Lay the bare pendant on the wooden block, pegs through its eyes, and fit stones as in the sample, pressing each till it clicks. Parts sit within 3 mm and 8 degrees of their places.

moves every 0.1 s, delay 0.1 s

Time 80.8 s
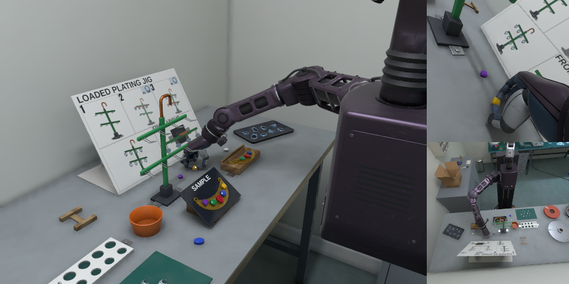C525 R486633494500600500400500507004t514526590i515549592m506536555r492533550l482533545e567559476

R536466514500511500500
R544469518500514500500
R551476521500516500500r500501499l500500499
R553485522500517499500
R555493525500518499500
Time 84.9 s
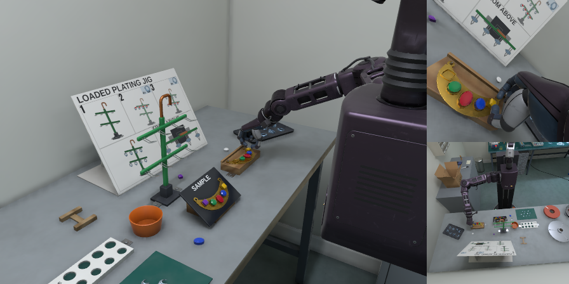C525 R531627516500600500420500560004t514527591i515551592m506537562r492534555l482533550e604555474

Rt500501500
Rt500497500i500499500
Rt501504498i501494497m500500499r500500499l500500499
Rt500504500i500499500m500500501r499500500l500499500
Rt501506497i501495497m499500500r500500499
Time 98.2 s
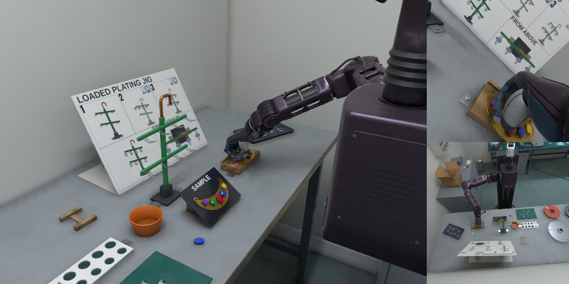C525 R518628496499600500417499556000t514534588i516544588m505536561r492534554l482533548e598555476

R502468490t499485503i497516503m500500502r500500502
R503456481t499487502
R505452475t499491500i499508500l500500501
R505456474t500495500i500504500
R504465478t499488503i499514504
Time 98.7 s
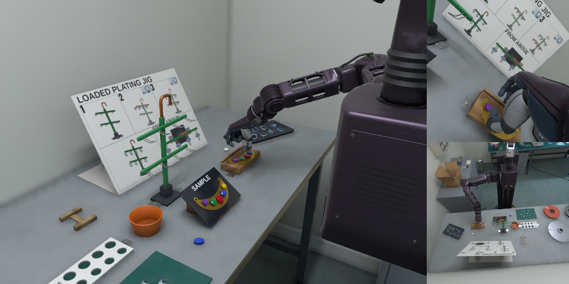C525 R520612490500600501417499556017t514519591i514560592m505536562r492534555l482533550e606552473

R503475483t499485507i499515507
R502486490t499487506
hold
hold
hold
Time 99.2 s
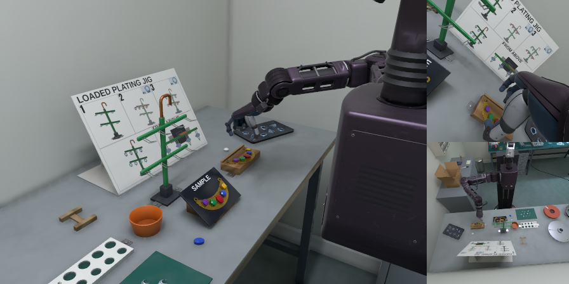C525 R521603484500600500417500556040t513503597i513576598m505536562r492534555l482533550e608552473

hold
hold
R499500499
hold
hold
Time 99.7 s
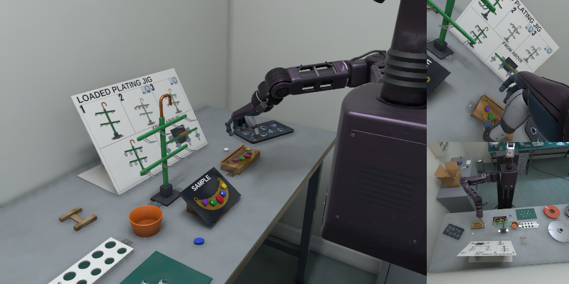C525 R521603484500600500417500556040t513503597i513576598m505536562r492534555l482533550e608552473

hold
hold
hold
hold
hold
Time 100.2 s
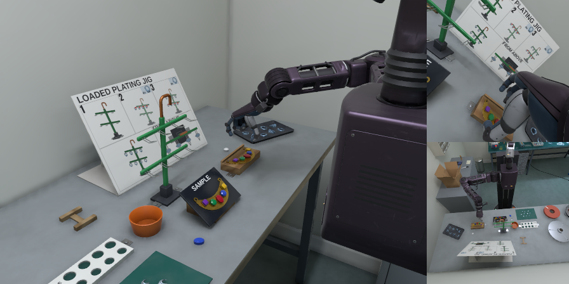C525 R521603484500600500417500556040t513503597i513576598m505536562r492534555l482533550e608552473

done
